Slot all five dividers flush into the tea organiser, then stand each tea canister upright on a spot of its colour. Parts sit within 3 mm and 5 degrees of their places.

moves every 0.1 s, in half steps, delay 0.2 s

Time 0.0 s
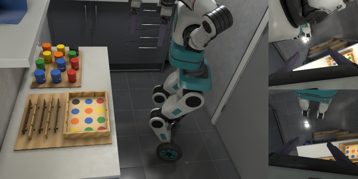C544 R514665551500600500486500401128e537607622 L546650502500600500486500401128e580590435

hold
B500500502
B500500508
B500500515
B500500523
B500500530
B500500537
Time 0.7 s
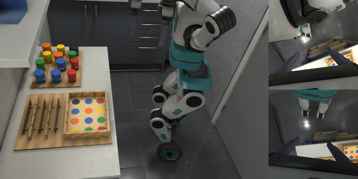C544 R514665547500600500490500400128e534607619 L548650500500600500490500400128e585589434

B500500544
R501500497 L502500499 B500500550
B501500555
B501500561
B500500566
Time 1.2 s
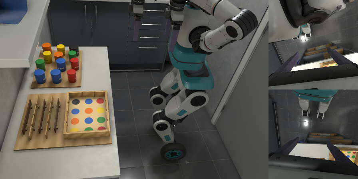C544 R516665530500600500508500400128e522607604 L558650490500600500508500400128e606590432

B500500570
L502500499 B500500573
B500500576
B501500578
B501500580
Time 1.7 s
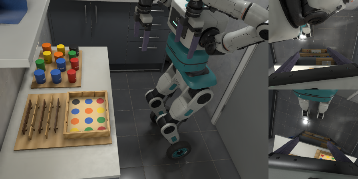C544 R524665506500600500535500406128e510607579 L575650478500600500535500406128e637590436

B500500581
B500500581
B500500581
B500500579
B501500577
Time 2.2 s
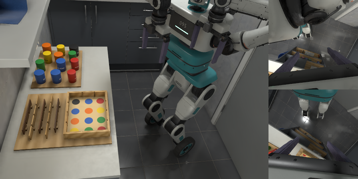C544 R541665482500600500562500422128e505607547 L598650472500600500562500422128e670590450

B501500574
B500500571
B500500567
B500500563
B500500557
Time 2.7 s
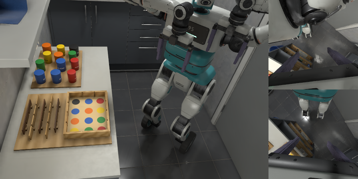C544 R562665466500600500582500443128e509607518 L620650472500600500582500443128e695590472

B500500551
B501500546
B501500540
L499500498 B500500532
B500500525
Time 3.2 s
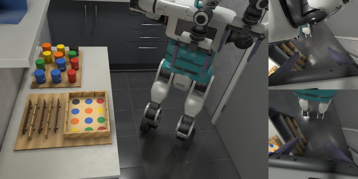C544 R578665458500600500591500459128e516607499 L634650476500600500591500459128e708590490

R498500501 B500500518
L497500499 B500500510
B501500502
B508500496
L500500500 B519500489
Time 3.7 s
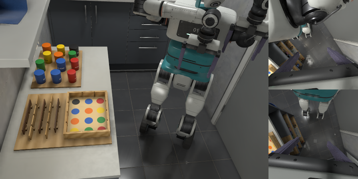C544 R584665457500600500594500465128e519607494 L638650477500600500594500465128e710589496

B532500483
B542499477
R497502497 B551498472
L497500499 B557498469
R497500499 B561499467
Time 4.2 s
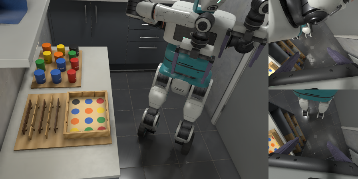C544 R570665442500600500591500458128e508607483 L626650458500600500591500458128e699590471

B563498465
B562498465
B559498467
B555498470
B548499474
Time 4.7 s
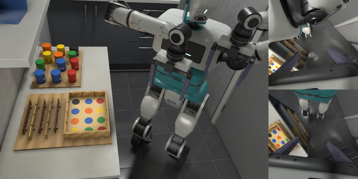C544 R542665416500600500584500446128e486607466 L599650425500600500584500447128e674589428

B538499479
B527499484
R503498503 B516500491
hold
hold
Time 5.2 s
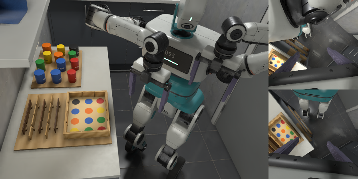C544 R524665403500600500580500440128e473607457 L582650408500600500580500440128e658589406

hold
L500500500
hold
hold
hold
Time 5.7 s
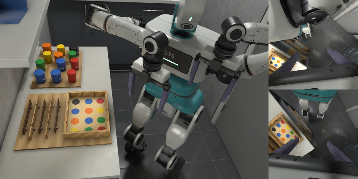C544 R525665403500600500580500440128e473607457 L583650408500600500580500440128e658590406

hold
R480508505500512500460
R458518510500526500460
R434528515500540500460
R418534518500552500460
R411538521500556500460
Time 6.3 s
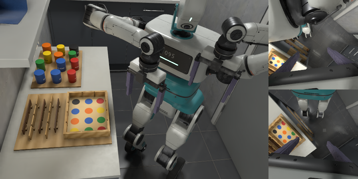C544 R519668405500600500571500430105e467609462 L583650408500600500580500440128e658590406

R411538521500556500460
R411538521500558500460e458512552
R409538522503558501460e464510552
R408536520501556502500
R410538519500556500500
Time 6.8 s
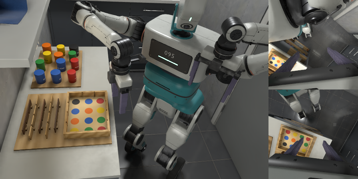C544 R494679411500600500524500403088e454613476 L583650408500600500580500440128e658590406

R411538521500556500460
R409538522501558502474
R411538521501558502500
R410538519500556500500e483516539
R408538520498556501500
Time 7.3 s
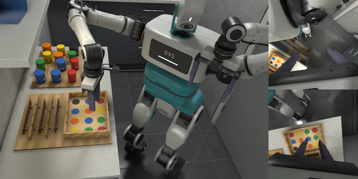C544 R468689417500600500469501405034e446620489 L583650408500600500580500440128e658590406

R408536520499556503500
R411538521501556502500
R411538521500558500500
R411538521500558500500
R411540521501556502500
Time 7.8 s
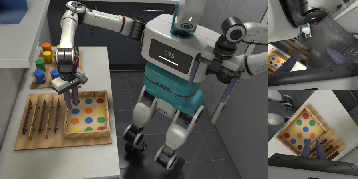C544 R443700422500600500423501436022e442626498 L583650408500600500580500440128e658589406

R416542518501550502500
R426542516499546503500e497514499
R446538512499534503500
R468532506498520501500
R486524502500510500500
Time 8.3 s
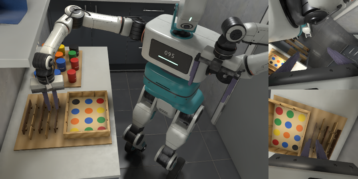C544 R420711428500600500402500480022e441631498 L583650408500600500580500441128e658590406

R496516500
R500508500
R500504500
R500502500
hold
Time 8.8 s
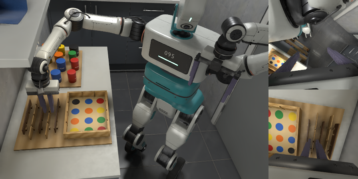C544 R418716428500600500401500486022e440633498 L583650408500600500580500440128e658590406

hold
R499520498
R497540499
R497542499
R499532498
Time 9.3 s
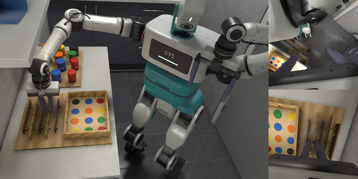C544 R417721428500600500401500486022e440635497 L583650408500600500580500440128e658590406

R502518499498498501500
hold
hold
R499498498500500500478
hold
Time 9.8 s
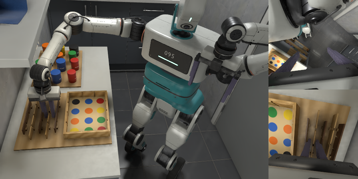C544 R417726428500600500401500485022e440637497 L583650408500600500580500440128e658590406

R500500500
hold
hold
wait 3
R500488500
R500472500
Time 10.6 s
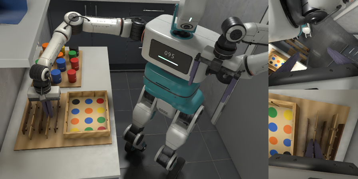C544 R417725428500600500401500485005e440637496 L583650408500600500580500440128e658590406

R500452500
R503438501500498500500
R514434502500478500500
R526440504502456499500
R533460505502444499500e503476512
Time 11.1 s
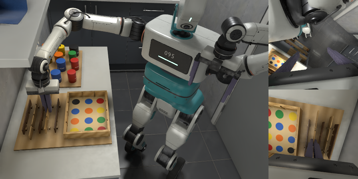C544 R419712428500600499402500478005e440632499 L583650408500600500580500440128e658590406

R537482505500436500500
R540494506500434500500
R540498506502434499500
R540500506502434499500
R540500506500434500500
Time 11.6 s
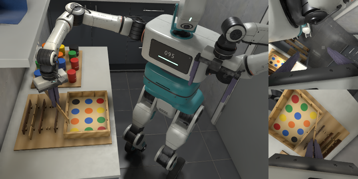C544 R429706430500600500432500427005e441629503 L583650408500600500580500440128e658590406

R540500506499434498500
R538500507499434498500
R538500507502432499500e501496506
R540500506502432499500e501494502
R541500503500434500500e500500500
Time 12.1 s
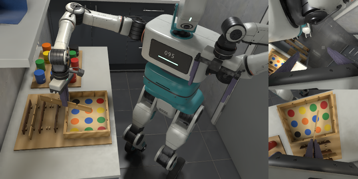C544 R440706431500600500490500400005e440629506 L583650408500600500580500440128e658590406

R540500506500434500500e500500504
R538500507499434498500e500500504
R538500507501434497500
R540500506502434499500
R540500506500434500500
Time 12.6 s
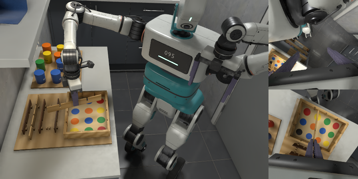C544 R451706433500600500552500415005e440629507 L583650408500600500580500440128e658589406

R539500504500434500500
R538500507500434500500
R540500506500432500500e502494495
R540502506500434500500e501496493
R537504505500436500500e500500491
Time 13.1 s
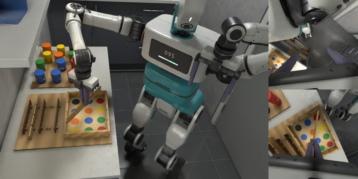C544 R462706434500600500593500464005e440629506 L583650408500600500580500441128e658590406

R535510504500440500500e500502491
R528516503499454498500e500506491
R519522502501468497500
R510520502500484500500
R503516501
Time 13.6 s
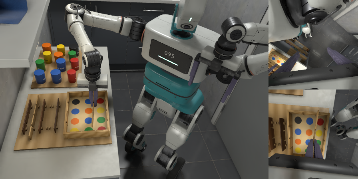C544 R470710435500600500599500513005e440630503 L583650408500600500580500440128e658589406

R500508500
R498504501
R498502501
hold
hold
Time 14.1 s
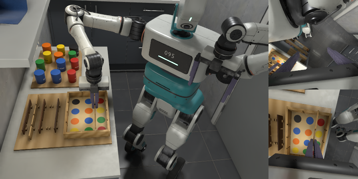C544 R471712436500600500599500514005e440631503 L583650408500600500580500440128e658589406

R500502500496500500500
R500506500493500499500
R500510500495500498500
R498514501
R499514503
R500510504503500501500
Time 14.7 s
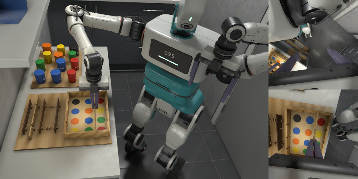C544 R471714436501600496599500514005e440633506 L583650408500600500580500440128e658589406

R499510503
R499514503505500502500
R500526500
R500536500504500500500
R500530500
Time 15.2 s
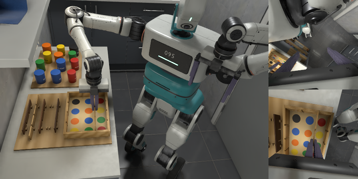C544 R470718436500600499599500514005e440634503 L583650408500600500580500440128e658589406

R500518500
R500508500
hold
hold
R500502500500500500516
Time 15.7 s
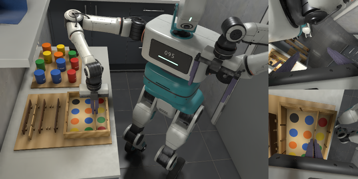C544 R470723436500600500599500514005e440636501 L583650408500600500580500440128e658589406

hold
hold
hold
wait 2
R500474500
R497450499500504500500e502472510
